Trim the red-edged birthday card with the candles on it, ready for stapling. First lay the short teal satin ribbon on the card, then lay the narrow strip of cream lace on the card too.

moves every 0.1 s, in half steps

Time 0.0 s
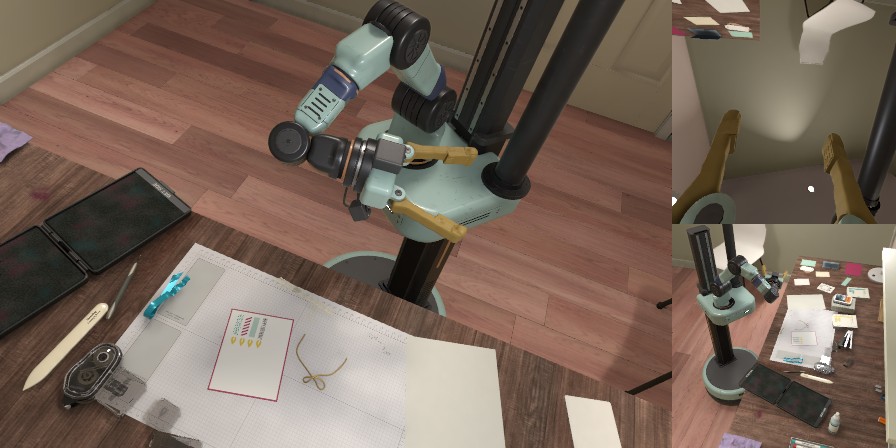C549 R557612364598507481520475595100e530585408

R500500500500500500460
R483504500497506506460
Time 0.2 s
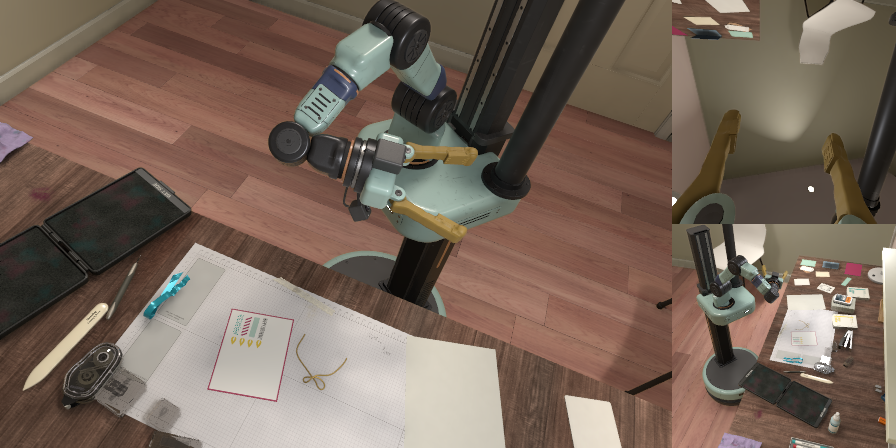C549 R557612364598507481520475595100e530585408

R459514497491516514460
R439520494485522525500
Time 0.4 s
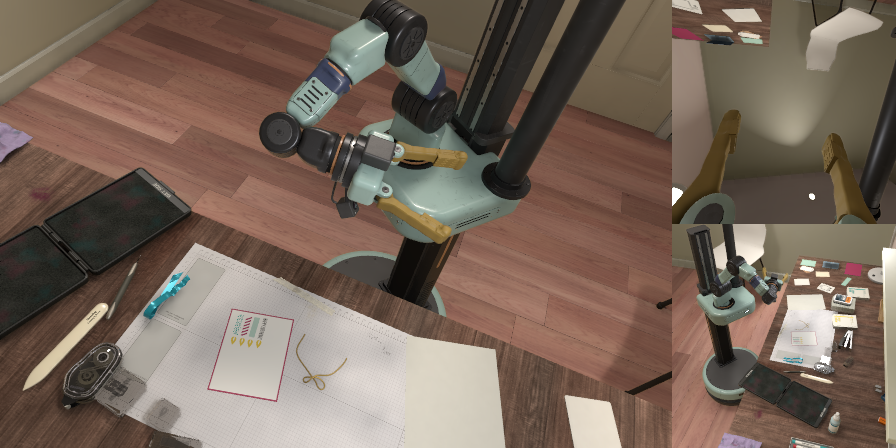C549 R552614363596512474528480594094e529585410

R431522494482522531500
R431524494481522535470
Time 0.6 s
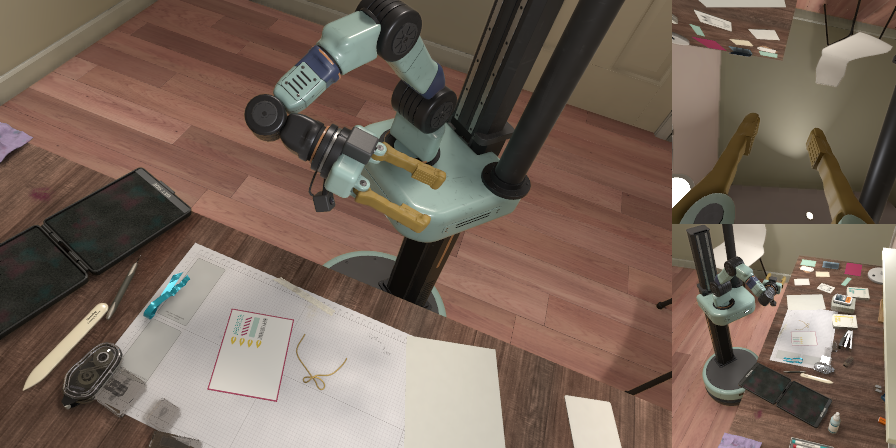C549 R544616363591521465537491592055e528585412

R431526494482520539500
R429526495482516542500
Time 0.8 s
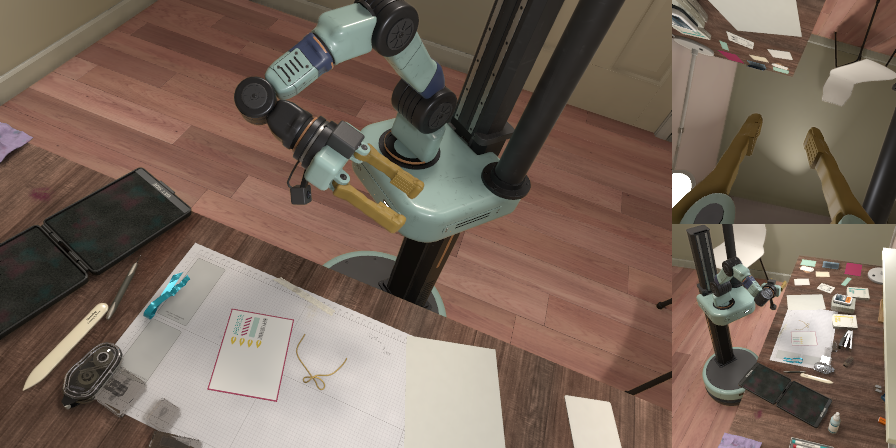C549 R537619362585531457544503590054e527585414

R428524494482512545500
R428526494483510546500
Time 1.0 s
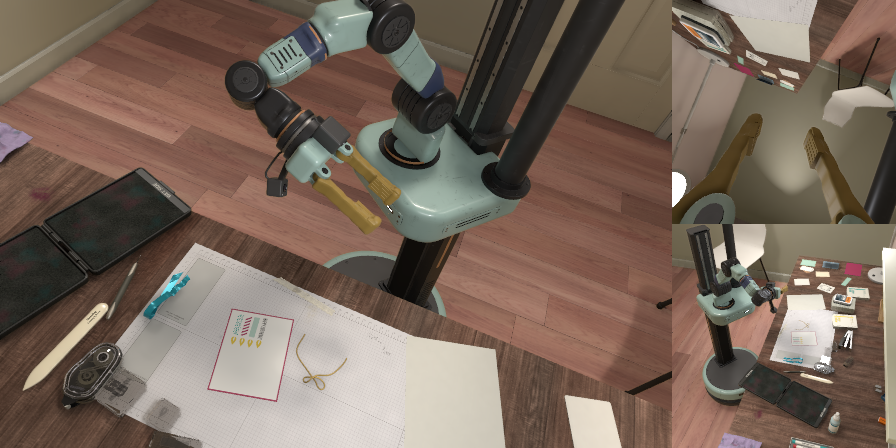C549 R529622361577541452546516587054e526585416

R428526494485508548500
R427528495486504549500
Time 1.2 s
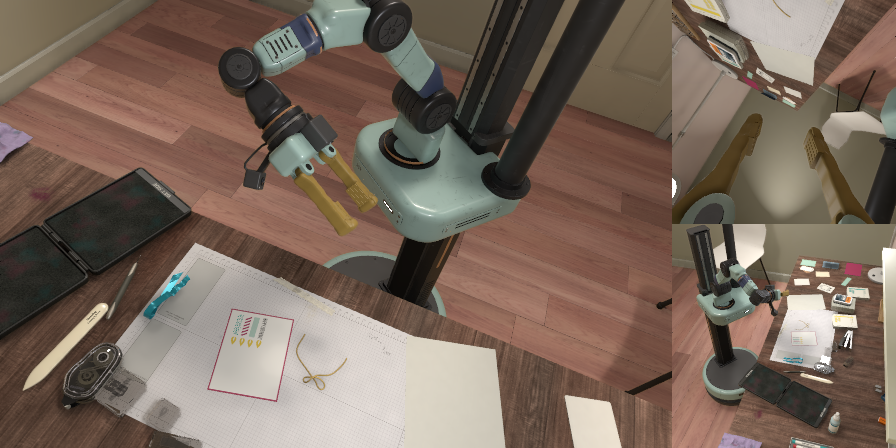C549 R522624361568550447544529585054e525585417

R425528497487502551500
R424528498490500553500
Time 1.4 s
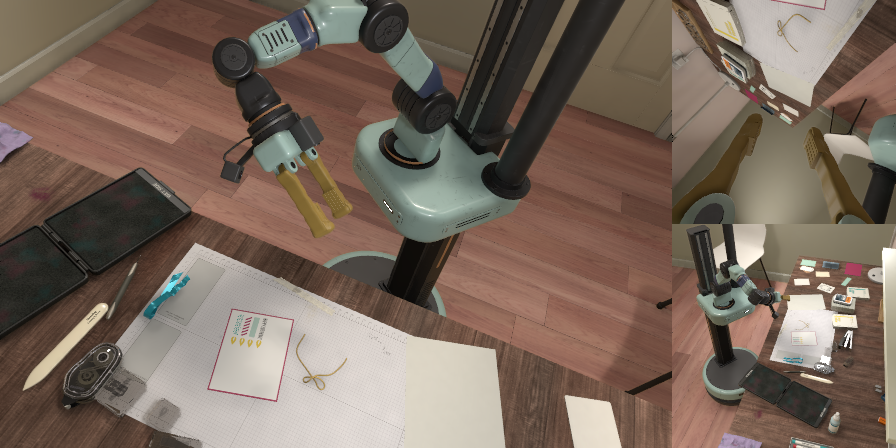C549 R514627360558559445538540583054e524585417

R422528497491496555500
R419530496491492555500
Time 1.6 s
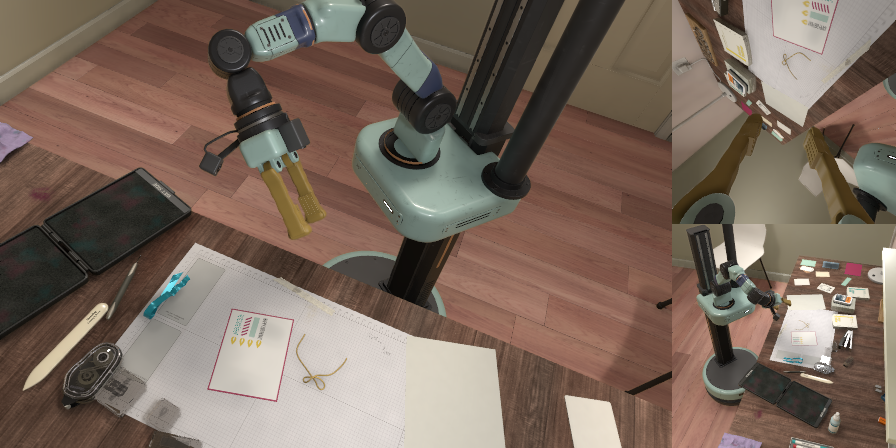C549 R506630360547568443527550582054e523586417

R417532496494490555500
R415532498497490558500
